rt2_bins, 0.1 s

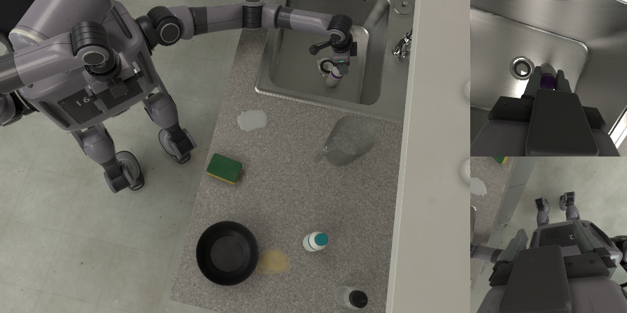R 276 48 462, 0 0 -100, 0 -100 0, 94. L 373 751 142, 21 27 -94, 77 -64 -1, 32. Camera 747 58 1227, -26 17 -95, 53 85 1

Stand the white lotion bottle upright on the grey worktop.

0 128 128 128 128 128 128 0 129 120 145 128 128 126 195
